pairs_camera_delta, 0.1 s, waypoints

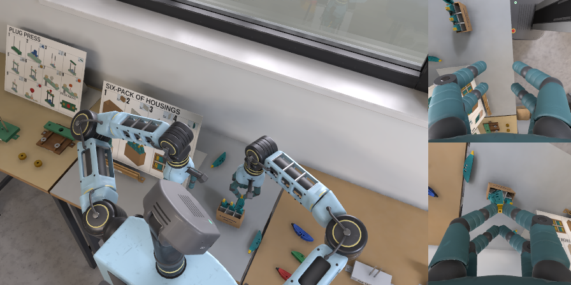R 91 150 1259, -17 57 80, -98 -20 -6, 3, tips 18 -9 131, 19 11 131, -19 4 130, -19 -7 130. L -97 133 1162, -1 64 77, -55 63 -54, 36, tips 19 26 131, 19 -26 131, -19 -26 131, -19 26 131. Base. Camera 1290, 2 -64 -77

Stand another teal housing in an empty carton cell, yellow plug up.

R: position x=-7 y=-5 z=+23 rotation rx=-4.5 ry=+12.2 rz=+6.0 grip=-3 thumb thumb_x=+0 thumb_y=+8 thumb_z=-4 index index_x=+0 index_y=-12 index_z=-5 middle middle_x=+0 middle_y=-12 middle_z=-7 ring ring_x=+0 ring_y=+11 ring_z=-6 | L: position x=-1 y=+1 z=+0 rotation rx=-0.2 ry=-0.1 rz=+0.1 grip=+1 thumb thumb_x=+0 thumb_y=+0 thumb_z=+0 index index_x=+0 index_y=+0 index_z=+0 middle middle_x=+0 middle_y=-1 middle_z=+0 ring ring_x=+0 ring_y=+0 ring_z=+0 | base forward=+0 left=+0 turn_left=-0.1
